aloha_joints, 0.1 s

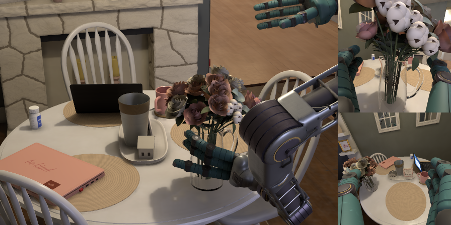R joints 43 28 -2 124 83 68 -67, 636 -302 1211, 70 70 -18, 68 -72 -15, 202, tips 0 -119 232, 37 116 235, 0 116 235, -37 116 235. L joints 60 85 10 114 95 88 -125, 604 182 962, 88 -39 26, -42 -91 5, 198, tips 0 115 232, 37 -112 235, 0 -112 235, -37 -164 206. Torso joints 227. Camera -94 1604 1773, 48 -77 -42, -85 -52 -1
[1.039, 1.480, 0.182, 1.984, 1.654, 1.528, -2.177, 0.98, 0.000, 0.115, 0.232, 0.037, -0.112, 0.235, 0.000, -0.112, 0.235, -0.037, -0.164, 0.206, 0.752, 0.494, -0.035, 2.165, 1.449, 1.183, -1.162, 1.00, 0.000, -0.119, 0.232, 0.037, 0.116, 0.235, 0.000, 0.116, 0.235, -0.037, 0.116, 0.235, 0.227]

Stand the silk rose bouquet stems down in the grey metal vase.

[1.006, 1.471, 0.221, 1.982, 1.708, 1.497, -2.175, 0.95, 0.000, 0.112, 0.232, 0.037, -0.107, 0.235, 0.000, -0.107, 0.235, -0.037, -0.164, 0.206, 0.753, 0.495, -0.036, 2.164, 1.448, 1.185, -1.163, 1.00, 0.000, -0.119, 0.232, 0.037, 0.116, 0.235, 0.000, 0.116, 0.235, -0.037, 0.116, 0.235, 0.228]
